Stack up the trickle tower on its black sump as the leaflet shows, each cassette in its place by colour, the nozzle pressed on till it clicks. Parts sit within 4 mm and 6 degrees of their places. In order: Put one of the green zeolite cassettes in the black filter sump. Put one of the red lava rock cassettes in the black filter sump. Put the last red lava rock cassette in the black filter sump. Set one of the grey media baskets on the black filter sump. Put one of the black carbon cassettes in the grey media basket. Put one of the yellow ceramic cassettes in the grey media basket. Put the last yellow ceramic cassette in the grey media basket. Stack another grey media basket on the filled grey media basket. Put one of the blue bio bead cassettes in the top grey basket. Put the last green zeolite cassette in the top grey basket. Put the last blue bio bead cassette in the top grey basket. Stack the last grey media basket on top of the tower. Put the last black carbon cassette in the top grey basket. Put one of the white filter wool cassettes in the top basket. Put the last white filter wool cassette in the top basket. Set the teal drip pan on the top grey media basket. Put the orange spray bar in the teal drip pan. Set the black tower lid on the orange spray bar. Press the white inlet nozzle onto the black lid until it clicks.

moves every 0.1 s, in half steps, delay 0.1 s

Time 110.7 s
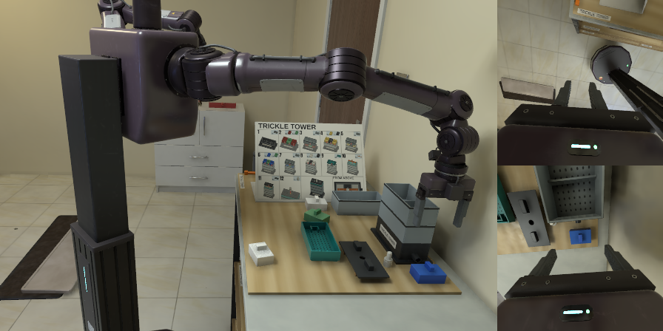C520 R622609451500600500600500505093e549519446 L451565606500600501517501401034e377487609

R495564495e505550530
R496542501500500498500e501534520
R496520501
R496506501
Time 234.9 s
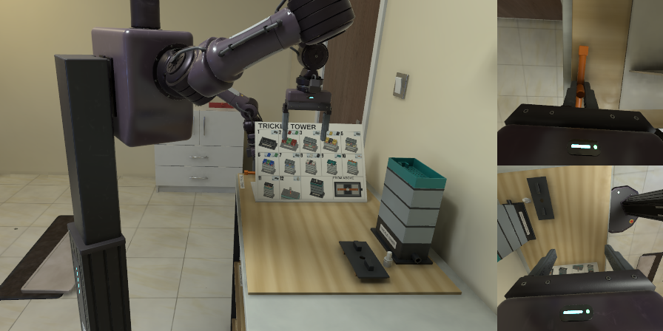C520 R541565489500600501400500494094e529489416 L521642624522598500501500400013e445532607

L496484499
L496464499
L498438500e493460507
Re501496508 L496416501e488448510
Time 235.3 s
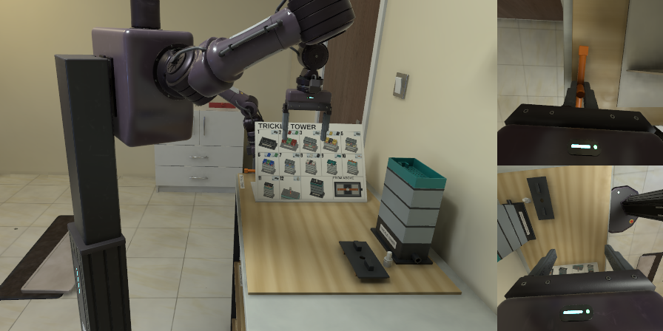C520 R541565489500600501400500494094e529489416 L521638624522598500501500400012e443530609

L496396499e482444511
L498386498500500500500e481442507
L495386497e482442503
L495382497e486442498
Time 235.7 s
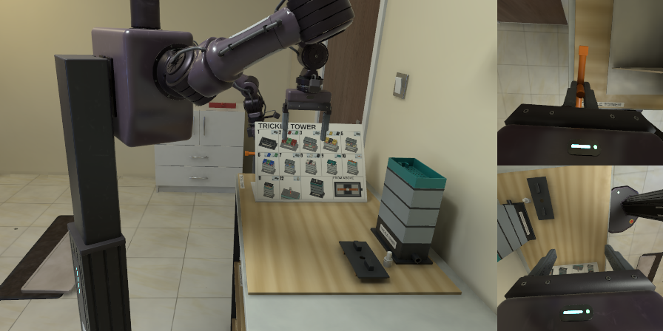C520 R541565489500600501400500494094e529489416 L521617624522597501501500400012e438517611

L493386497500508500500e487446496
L491390493500526500500e490446491
L484396487500540502500
L474404480500550502500
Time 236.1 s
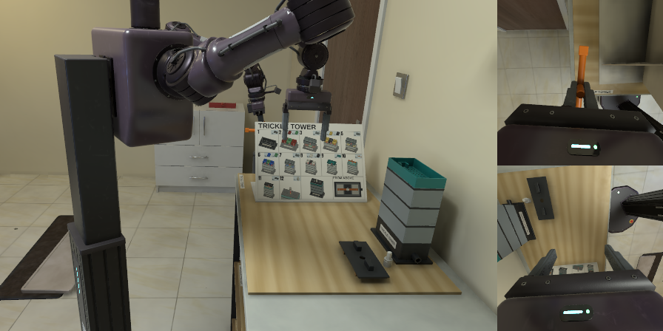C520 R541565489500600501400500494094e529489416 L520592623522597499492501400012e433503611

L467416473500554500500
L460430470498552500500
L461446474498540500500
L470460481500526500500
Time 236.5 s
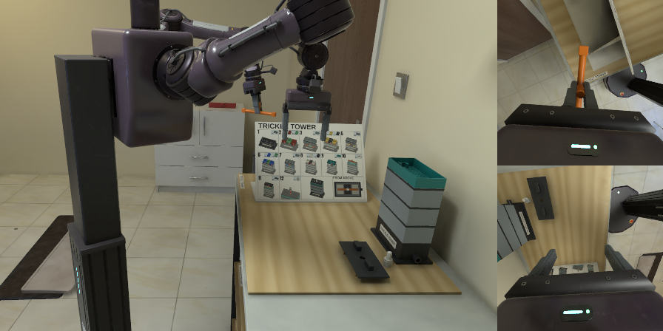C520 R541565489500600501400500494094e529489416 L514573617520598490454501411012e426494610

L482476487500514502500
L493490493
L500498498500502500500
L500500498
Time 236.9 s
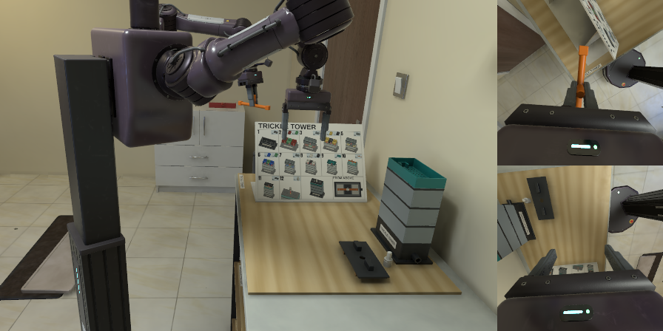C520 R541565489500600501400500494094e529489416 L510567615518598488443500418012e423491609

hold
B500500499
L496498499 B500500493
B500499485
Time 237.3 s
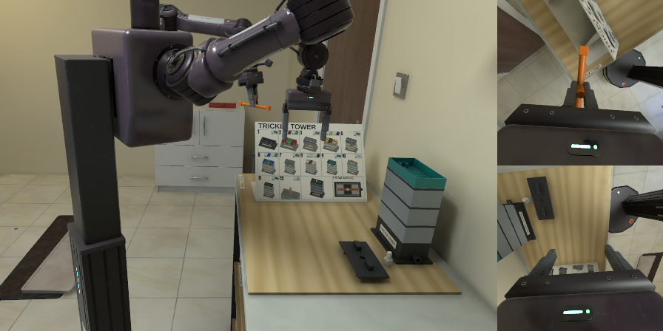C520 R541565489500600501400500494094e529489416 L510567615518598488443500418012e423491609

B500499476
B500498469
B501498461
B501498454
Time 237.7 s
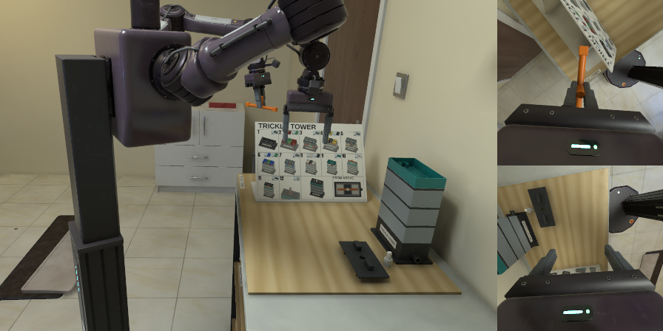C520 R541565481500600501400500501094e524489408 L519567608517598486437500422012e432491609

B500498448
B500497442
B501497437
B501497433
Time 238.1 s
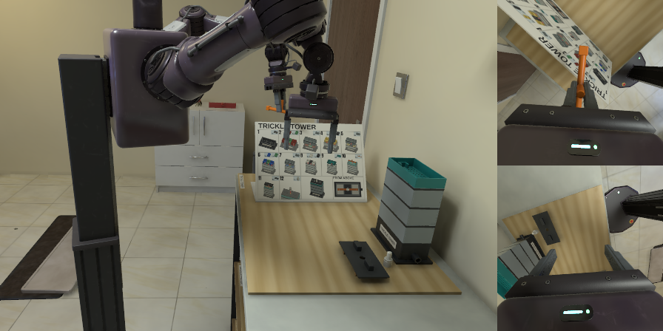C520 R539565462500600501401500517094e511489393 L538567591515598484425500433012e452491606

B500496428
B500496425
B501496422
B501496420
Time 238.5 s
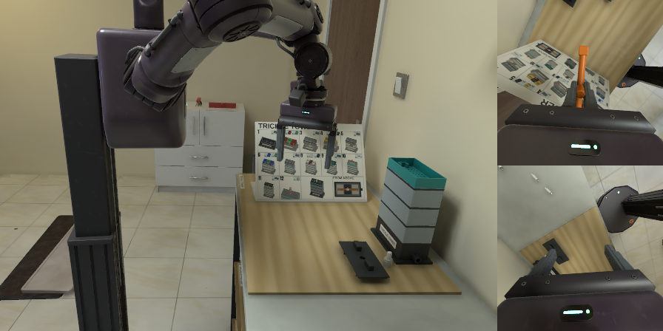C520 R532565436500600501407500538094e489489375 L559567562511598481413500451012e478491596

B500496420
B500497420
R496498501498500500500 B501497420
B501496421
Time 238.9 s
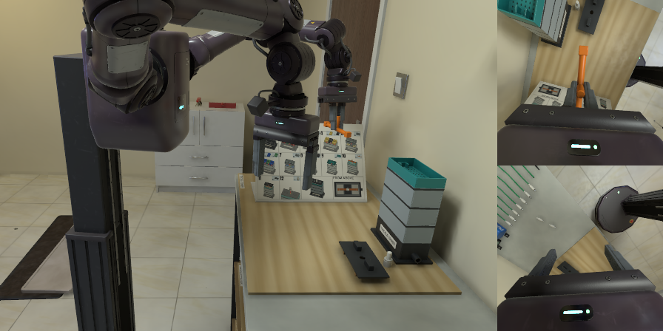C520 R517565410501600501420500560094e460489361 L574567525506598479403500475012e504491578

B501496425
B500497428
B500497431
B501497436
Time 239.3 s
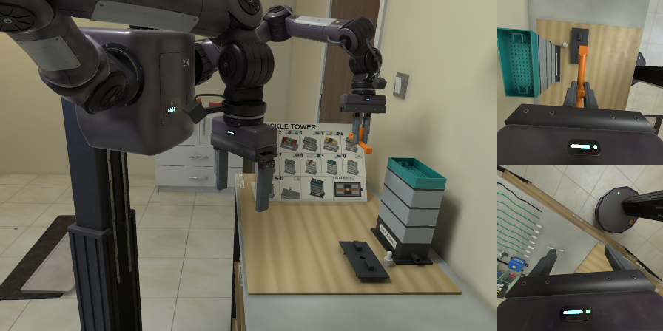C520 R497565389500600500436500577094e431488356 L580567488501598478400500498012e525491555

B501497442
B500497447
B500498454
B500498461
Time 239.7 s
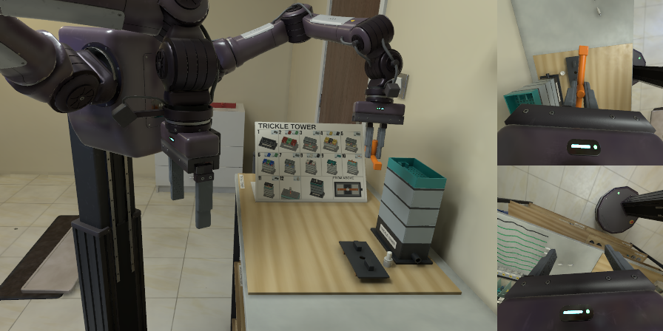C520 R478565376500600500452500587094e407488356 L578567458497598479401500517012e537491534

B500498468
B501499475
B501500483
B500500492
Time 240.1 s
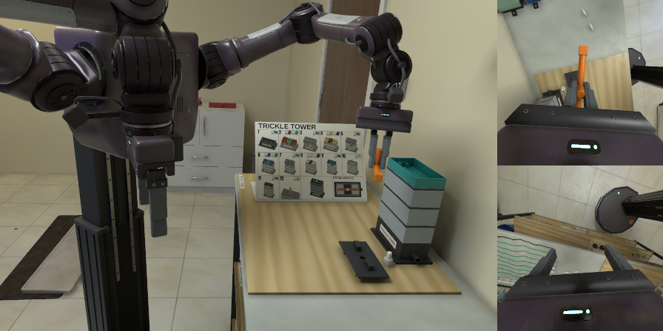C520 R467565371500600500461500592094e394488358 L575567441495598479404500527012e541491522

hold
hold
hold
hold
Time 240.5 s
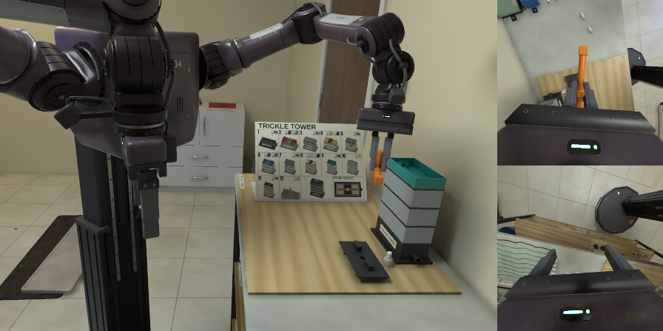C520 R466565370500600500462500593094e392488358 L575567440494598479404500528012e542491520

hold
L514502522500496500500
L534506547500492500500
L555508570500488500500
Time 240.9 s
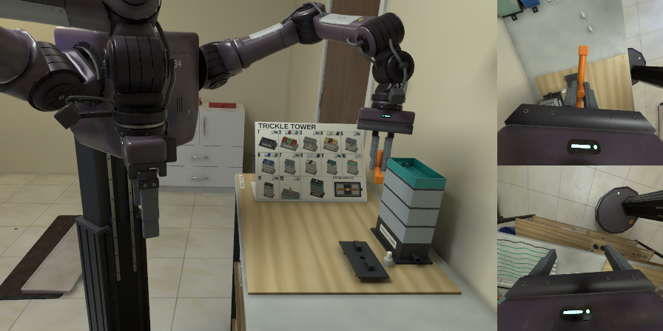C520 R465565370500600500462500593094e393488358 L576567441494598479404500527012e542491521

L565512586500484500500
L571514595500484500500e499512533
L573514595500484500500e498510525
L573510593500482498500e502512514
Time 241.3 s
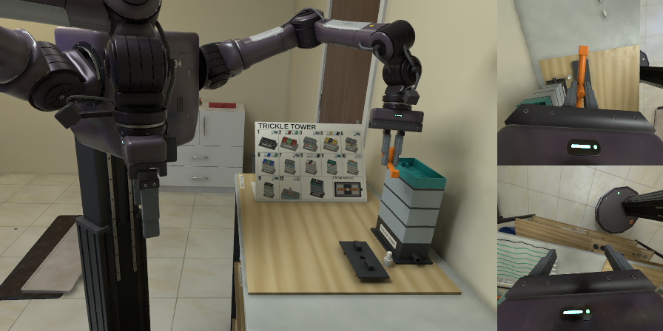C520 R466565370500600500462500593094e393488358 L590570459496598478401500517012e542494530

L573512593500482500500e503512506
L572512591500482500500
L570512589502484498500
L560510579502486498500
